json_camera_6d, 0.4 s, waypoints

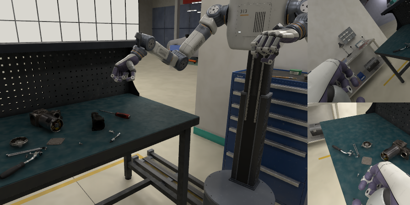R -129 -85 987, 7 96 -28, -99 10 8, 9, tips 18 29 106, 18 63 107, 6 43 74, -10 41 66, -21 39 60. L 348 -137 754, -45 89 10, 82 36 44, 11, tips 17 -28 106, 18 -65 108, 6 -44 74, -10 -40 66, -21 -39 60. Base. Camera 1283, 0 -96 -30
{"right": {"position": [-0.129, -0.085, 0.987], "rotation": [-0.099, -0.270, -0.958, -0.993, 0.096, 0.076], "gripper": 0.009, "thumb": [0.018, 0.029, 0.106], "index": [0.018, 0.063, 0.107], "middle": [0.006, 0.043, 0.074], "ring": [-0.010, 0.041, 0.066], "little": [-0.021, 0.039, 0.060]}, "left": {"position": [0.348, -0.137, 0.754], "rotation": [-0.353, -0.277, 0.894, 0.822, 0.364, 0.438], "gripper": 0.011, "thumb": [0.017, -0.028, 0.106], "index": [0.018, -0.065, 0.108], "middle": [0.006, -0.044, 0.074], "ring": [-0.010, -0.040, 0.066], "little": [-0.021, -0.039, 0.060]}, "base": [0.000, 0.000, 0.000]}

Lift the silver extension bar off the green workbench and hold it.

{"right": {"position": [-0.157, -0.087, 0.994], "rotation": [-0.222, 0.062, -0.973, -0.975, -0.001, 0.223], "gripper": 0.010, "thumb": [0.018, 0.029, 0.106], "index": [0.017, 0.064, 0.108], "middle": [0.006, 0.043, 0.074], "ring": [-0.010, 0.040, 0.066], "little": [-0.021, 0.039, 0.059]}, "left": {"position": [0.348, -0.137, 0.754], "rotation": [-0.352, -0.278, 0.894, 0.822, 0.365, 0.438], "gripper": 0.011, "thumb": [0.017, -0.028, 0.107], "index": [0.018, -0.065, 0.108], "middle": [0.006, -0.044, 0.074], "ring": [-0.010, -0.040, 0.067], "little": [-0.021, -0.039, 0.060]}, "base": [0.000, 0.000, 0.000]}
